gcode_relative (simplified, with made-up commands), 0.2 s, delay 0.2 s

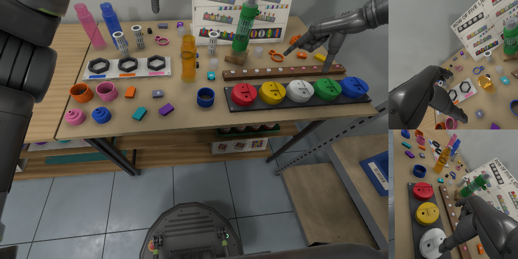R 536 -386 936, -1 4 -100, 69 72 2, 72, tips 15 -12 123, 15 105 124, 6 44 75, -10 40 66, -21 39 60. L 604 26 1077, 0 0 -100, -100 0 0, 96, tips 15 12 123, 21 -106 124, 4 -106 125, -13 -107 122, -28 -104 102. Base. Camera 160 -11 1233, 50 -7 -86, -10 -99 2

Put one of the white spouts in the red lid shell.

T1 G91 G1 X0.7 Y0.7 Z-0.3
T2 G91 G1 X0.3 Y0.0 Z-0.2
